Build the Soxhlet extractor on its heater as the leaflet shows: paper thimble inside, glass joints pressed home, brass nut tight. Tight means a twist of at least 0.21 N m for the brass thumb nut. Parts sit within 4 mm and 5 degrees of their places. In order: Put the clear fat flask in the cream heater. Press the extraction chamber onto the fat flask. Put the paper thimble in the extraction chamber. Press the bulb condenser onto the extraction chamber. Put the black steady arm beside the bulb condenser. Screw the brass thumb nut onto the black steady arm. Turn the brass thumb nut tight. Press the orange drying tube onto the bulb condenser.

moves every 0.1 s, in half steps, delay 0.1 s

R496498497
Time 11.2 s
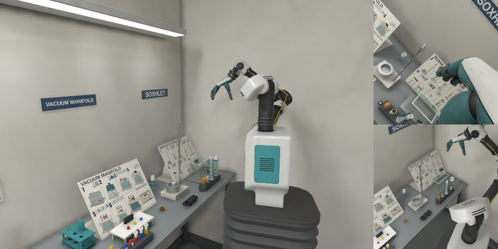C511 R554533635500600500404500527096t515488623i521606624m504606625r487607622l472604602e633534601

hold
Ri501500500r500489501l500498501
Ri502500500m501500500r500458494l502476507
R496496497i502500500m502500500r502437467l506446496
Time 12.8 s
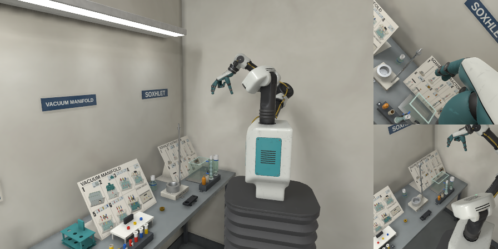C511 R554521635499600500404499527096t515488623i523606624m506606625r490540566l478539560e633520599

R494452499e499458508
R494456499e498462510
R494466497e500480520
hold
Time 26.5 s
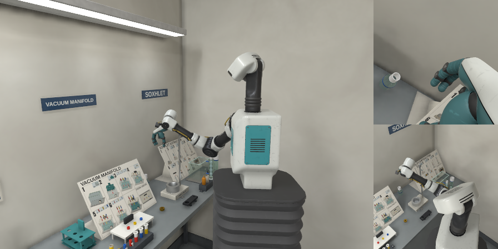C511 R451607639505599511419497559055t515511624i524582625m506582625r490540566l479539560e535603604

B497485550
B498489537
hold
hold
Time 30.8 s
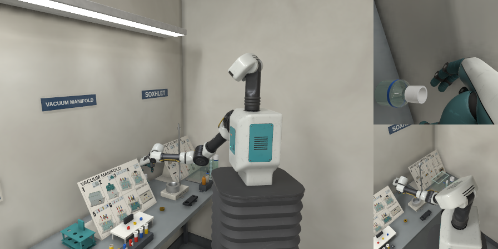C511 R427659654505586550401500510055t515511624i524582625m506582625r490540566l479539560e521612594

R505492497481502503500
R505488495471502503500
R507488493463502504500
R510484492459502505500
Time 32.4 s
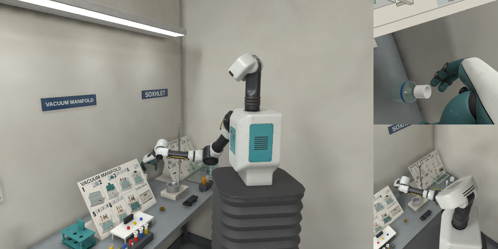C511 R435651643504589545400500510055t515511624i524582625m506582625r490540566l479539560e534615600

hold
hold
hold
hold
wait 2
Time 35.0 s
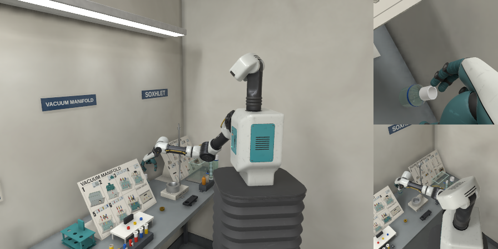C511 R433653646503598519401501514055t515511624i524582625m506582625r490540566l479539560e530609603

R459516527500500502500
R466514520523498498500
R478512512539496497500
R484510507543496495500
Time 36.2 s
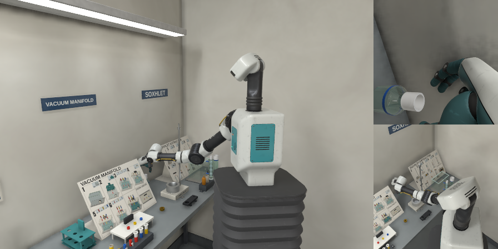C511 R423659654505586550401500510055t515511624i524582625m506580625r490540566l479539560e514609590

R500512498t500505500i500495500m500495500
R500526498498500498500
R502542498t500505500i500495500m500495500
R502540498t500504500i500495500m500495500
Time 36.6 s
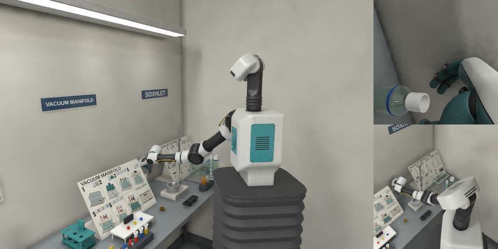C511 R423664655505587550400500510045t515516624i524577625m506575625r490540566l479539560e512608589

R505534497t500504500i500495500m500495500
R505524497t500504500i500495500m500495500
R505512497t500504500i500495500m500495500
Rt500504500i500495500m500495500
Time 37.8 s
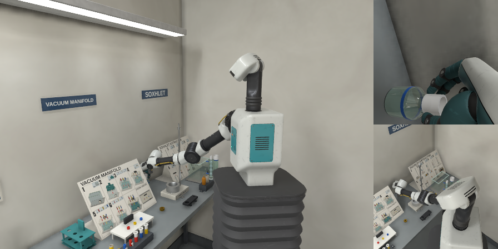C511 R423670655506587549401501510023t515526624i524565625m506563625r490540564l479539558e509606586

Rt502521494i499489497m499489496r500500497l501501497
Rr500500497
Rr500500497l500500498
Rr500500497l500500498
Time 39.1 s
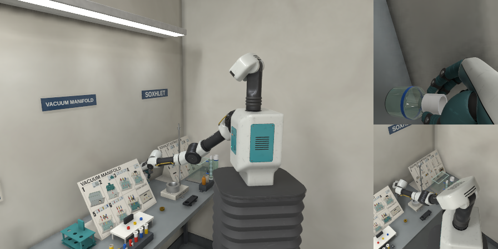C511 R424670654506587549401501510023t515525624i523564626m506563626r490542556l478542551e510607587

R510442492492500501500
R520430481479500502500
R530424469467500502500t500516496r500501499
R536424458461498503500t501518495i499490497m500491496
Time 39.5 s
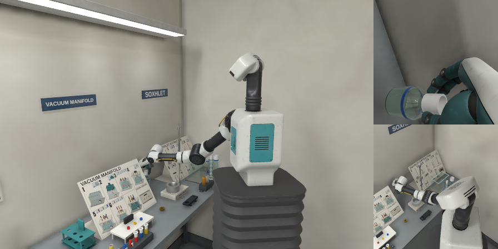C511 R426659651505592540401501510023t516525624i523565626m506563626r490542556l478542551e519610593

R542422446461496501500t501520494i499489497m500490496
R548422435462494499500t501521494r500501500
R552418426468494498500
R552416422476494496500i498489496
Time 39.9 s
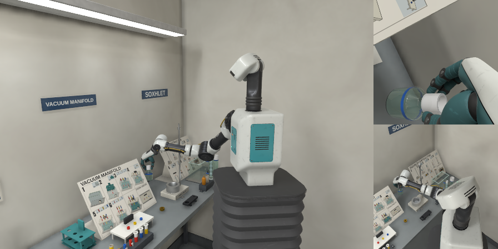C511 R434645640503598518400502506022t515526624i524564626m506563625r490543556l478542551e533607606

R551420416485492495500
R546424411493492495500
R536436401501492496500
R521450390511492498500
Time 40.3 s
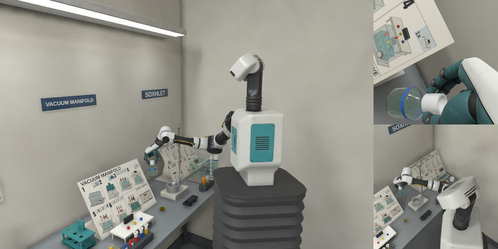C511 R443632623505599513400505501022t515526624i524564625m506562625r490543556l478542551e543601615

R508470386516492499500
R497488390522494502500
R491498403526494503500
R489502413530496503500
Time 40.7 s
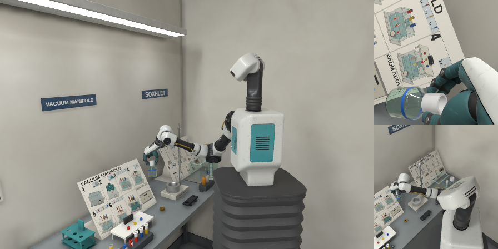C511 R443629606503597524400504497022t515526624i524564625m506562625r490543556l478542551e538612603

R491502425530496503500
R493502436528496503500
R497502449524496502500
R499500461520498501500
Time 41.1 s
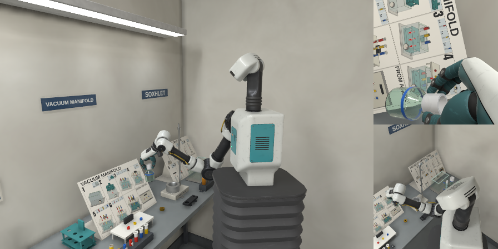C511 R441629593501591541400503495022t515526624i524564625m506562625r490543556l478542551e531627576

R500498478514500500500
R500496490
R501498496
hold
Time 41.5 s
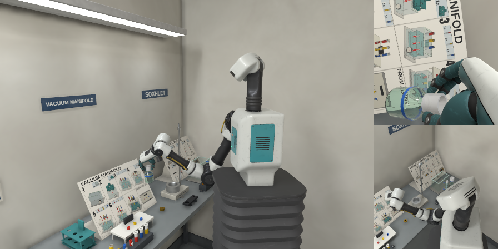C511 R441629590500587549400503495022t515526624i524564625m506563625r490543556l478542551e529629564

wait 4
R500496498
hold
hold
R500496498 B497501496
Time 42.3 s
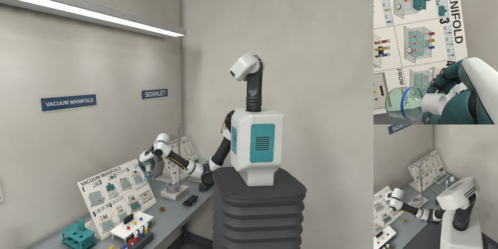C511 R441630590500588548400503495022t515526624i524564625m506563625r490543556l478542551e529630564

B490502484
B479504466
B470506449
B462508437
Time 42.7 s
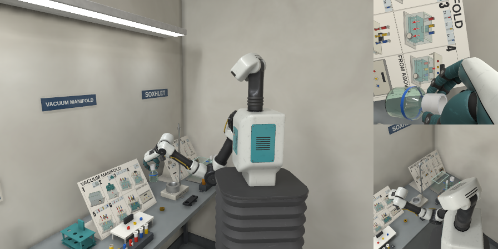C511 R454630599505588548400504504022t515526624i524564625m506563625r490543556l478542551e542630566

B458509432
B457509431
B462509437
B469507447
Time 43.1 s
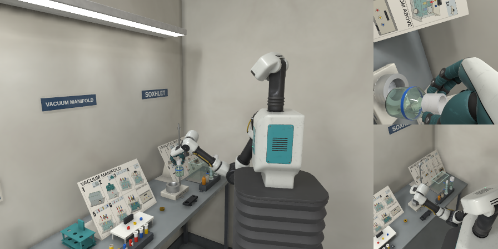C511 R494629615513588546403503522022t515526624i524564625m506563625r490543556l478542551e570630566

B477505461
B488502480
R493502503t503521494
hold
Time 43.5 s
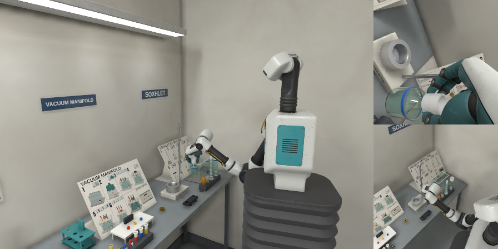C511 R508629619516588545404502529022t515526624i524564625m506563625r490543556l478542551e581629565

hold
hold
hold
R499494496493500503500
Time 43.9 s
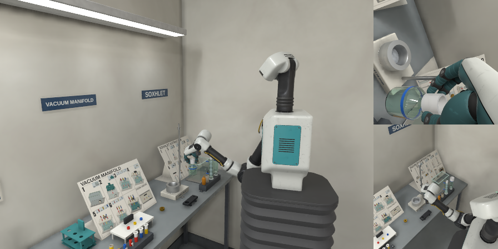C511 R506630620517588545404503529022t516526624i524564625m506562625r490543556l478542551e581630565

R488498500483502507500
R472502507472502511500
R464508510465502512500
R454508510461502514500
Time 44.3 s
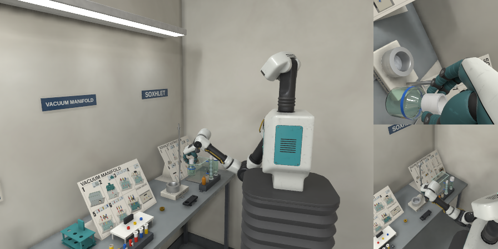C511 R503631620513593534405502530022t516526624i524564625m506562625r490543556l478542551e581628569

R443512510461502514500t501521493m500491496
R423518513471500513500
R404526516484500509500
R400528517506498501500
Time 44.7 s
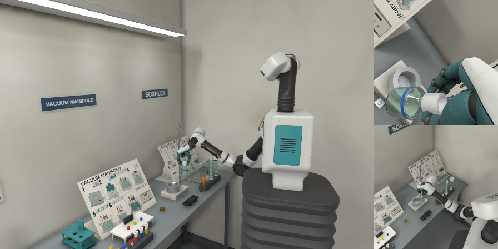C511 R488635623505599512405501530022t516526624i524564625m506562625r490543556l478542551e573621577

R411524519525498494500
R432522515540496491500
R452518510543496489500
R469520505541496489500
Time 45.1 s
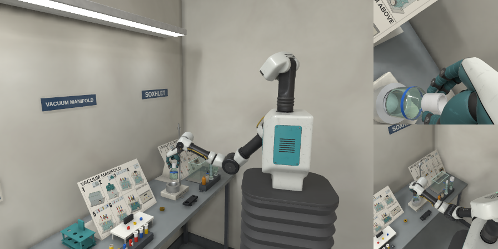C511 R474640627510595530404501529022t516526624i524564625m506562625r490543556l478542551e559616569

R479522502536496490500
R488532498525498494500
R494532497
R501522496
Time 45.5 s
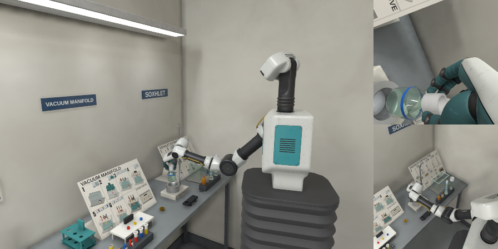C511 R471645628514588545404501528022t516526624i524564625m506562625r490543556l478542551e556616564

R502508498
hold
Rt500521494i498488496
hold
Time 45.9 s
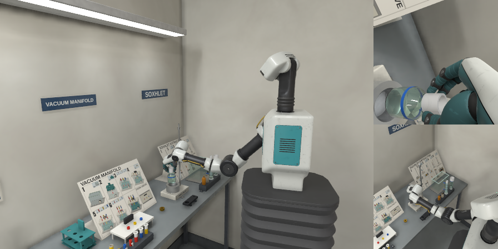C511 R471647628513588546404500528022t516526624i524564625m506562625r490543556l478542551e557617563

hold
hold
hold
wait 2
R508506499498498502500
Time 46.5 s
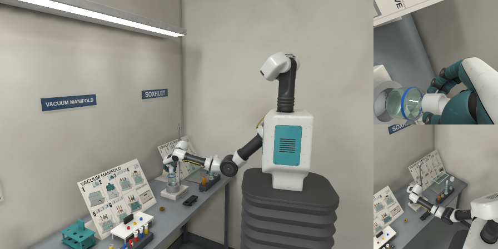C511 R471647628513588546404500528022t515526624i524564625m506563625r490543556l478542551e557617563

R514520500495498503500
R516532501
R509534497497500504500
R503536496500500502500
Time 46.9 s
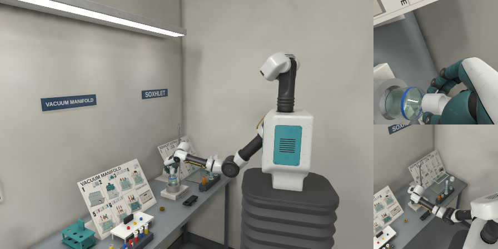C511 R473651629512589544404500527022t514526624i524564625m506563625r490543556l478542551e559618564

R501538496
R501534496t503521494
R503528496
R503516496
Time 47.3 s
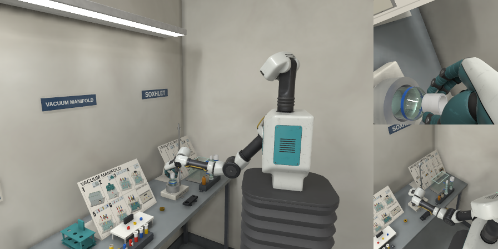C511 R473659628511589544404499527022t515526624i524564625m506562625r490543556l478542551e560619563

hold
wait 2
Rt501511497i499494498m500495498
Rt499500500i500499500m500499500
Rt500498500i500502500m500502500
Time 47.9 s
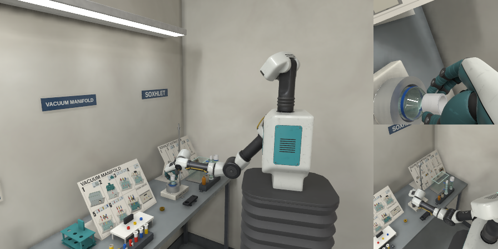C511 R473661628511589544404499527023t515525624i524564625m506563625r490543556l478542551e561620563

Rt500496500i500504500m500504500
R502496498t500492500i500510500m500513500r500499502l500499501
Ri500509500m500512500r500500504l500499503
Rt500498500m500507500r500499504l500499503
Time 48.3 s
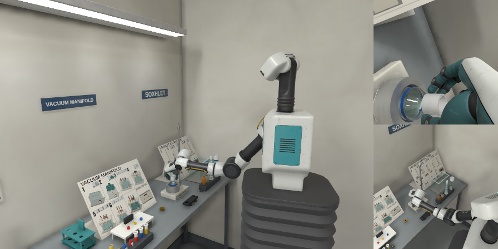C511 R473661628511589544404499527034t515520624i524569625m506569626r490543556l478541551e561620563

R500494498r500497504l501498504
R500478498t500489500i500513500m500512500r500498504l501499505
R502456498r500498504
R511432496497504504500r500500502l500500502
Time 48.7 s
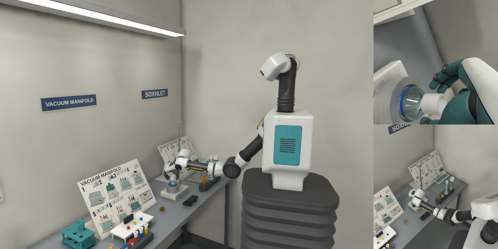C511 R473660628511589544404499527048t515515624i524578625m506579626r490540562l479539557e560619563

R523416494491508507500r500500502l500500502
R546420490482514509500
R571430490476520512500r500500502
R590448493473526516500
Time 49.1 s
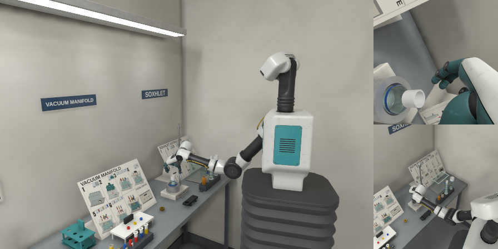C511 R479646627509593537406497533067t515506624i524588625m506588626r490540565l478539560e566622566

R601456501473530516500
R603464516475534514500
R600468530478536512500
R595472549480538511500
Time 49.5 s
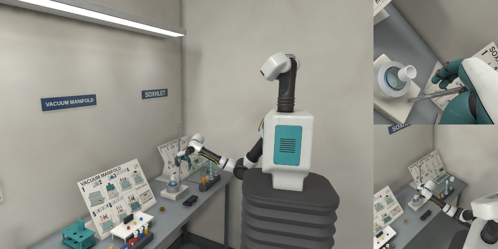C511 R497639628505598520414494551067t515505624i524588625m506588626r490540566l478539560e583625577

R588472566484538509500
R583472582487540506500
R578474589489540504500
R577472593491542505500
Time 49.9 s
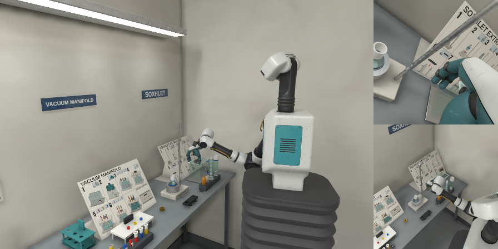C511 R511635638502600509427495569067t515505624i524588625m506588626r490540566l478539560e597620590

R575474594493542503500
R575472596495542503500
R572474598498542502500
R574474598498542502500
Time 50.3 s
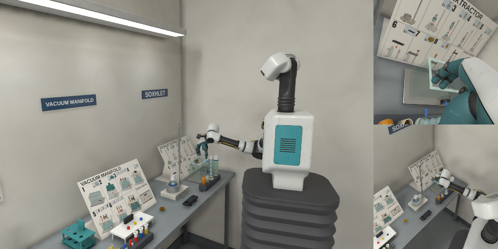C511 R525631656502600503448498586067t515505624i524588625m506588626r490540566l478539560e610605605

R575478596498542502500
R577480597500542502500
R577488595500540502500
R569508581500534502500
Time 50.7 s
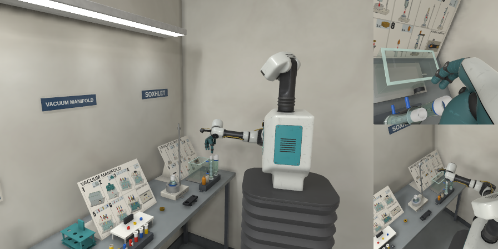C511 R540627674501600501474499596067t515505624i524588625m506588626r490540566l478539560e619590614

R558532565500528502500
R536546537500518502500
R516546515
R502530500
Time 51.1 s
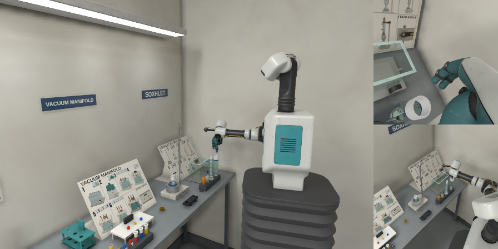C511 R551632688499600500492500600067t515505624i524588625m506588626r490540566l478539560e620588615

R499512496
hold
hold
R501518494500500498500t500506500i500494500m500495500
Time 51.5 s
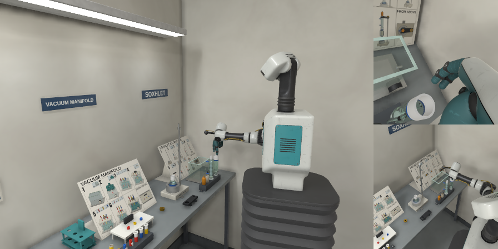C511 R551636688499600500493500600067t515505624i524588625m506588626r490540566l478539560e618591613

R503540494
R501552494t500506500i500495500m500495500
R501542496t500505500i500495500m500495500
R501524496500498500500t500504500i500495500m500495500
